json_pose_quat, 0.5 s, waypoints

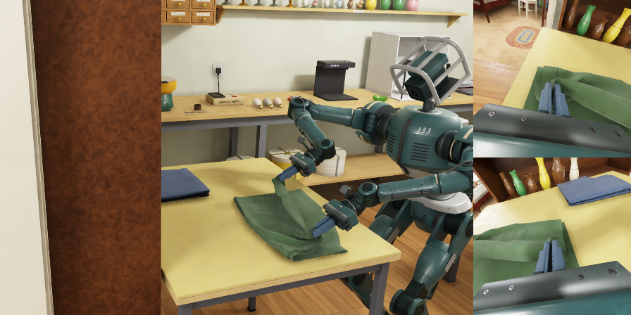R 536 -221 887, 87 -19 -45, -22 -98 -1, 4. L 702 134 861, 86 -18 -47, -21 -98 -1, 5. Base. Camera 1736 1118 1554, -56 -76 -32, -81 58 5
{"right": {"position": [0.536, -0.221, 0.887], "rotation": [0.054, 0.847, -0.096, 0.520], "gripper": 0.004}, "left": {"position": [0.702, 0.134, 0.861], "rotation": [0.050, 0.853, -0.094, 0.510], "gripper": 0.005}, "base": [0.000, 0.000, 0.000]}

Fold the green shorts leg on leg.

{"right": {"position": [0.527, -0.219, 0.879], "rotation": [0.050, 0.847, -0.093, 0.521], "gripper": 0.005}, "left": {"position": [0.699, 0.136, 0.859], "rotation": [0.047, 0.856, -0.096, 0.506], "gripper": 0.000}}
